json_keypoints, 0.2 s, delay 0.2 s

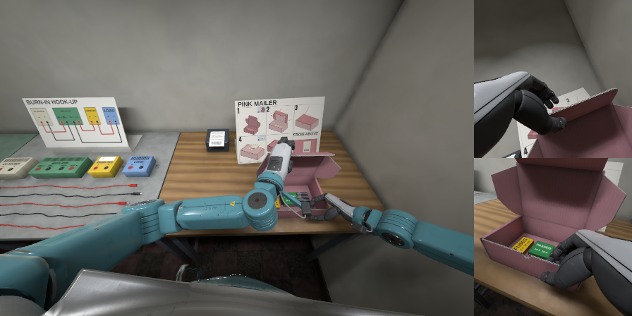R 371 -235 944, -7 57 -82, 99 12 0, 16, tips 15 31 125, 21 62 125, 4 62 126. L 455 -119 1143, 68 -45 -58, -68 -8 -73, 30, tips 15 -25 124, 21 -70 125, 4 -70 125. Base. Head 6 48. Camera 109 8 1499, 66 7 -74, 11 -99 0
{"right": {"points": [378.7, -303.2, 1042.1, 353.1, -236.8, 943.8, 388.7, -232.6, 943.9], "thumb": [15.3, 31.3, 124.5], "index": [21.0, 62.0, 125.2], "middle": [4.3, 62.1, 125.5]}, "left": {"points": [374.0, -65.2, 1212.6, 438.4, -121.5, 1124.8, 472.3, -117.4, 1161.2], "thumb": [14.9, -24.8, 124.3], "index": [21.0, -69.6, 125.1], "middle": [4.4, -69.7, 125.2]}, "base": [0.0, 0.0, 0.000], "head": [0.106, 0.839]}

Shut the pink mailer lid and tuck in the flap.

{"right": {"points": [379.5, -304.1, 1056.3, 353.7, -238.0, 957.9, 389.5, -233.6, 958.0], "thumb": [15.4, 30.9, 124.6], "index": [21.0, 62.4, 125.5], "middle": [4.3, 62.2, 125.8]}, "left": {"points": [363.9, -12.5, 1225.9, 409.7, -70.9, 1125.0, 462.8, -68.2, 1173.0], "thumb": [14.9, -13.2, 124.3], "index": [21.0, -79.8, 125.1], "middle": [4.4, -80.1, 125.3]}, "head": [0.104, 0.840]}
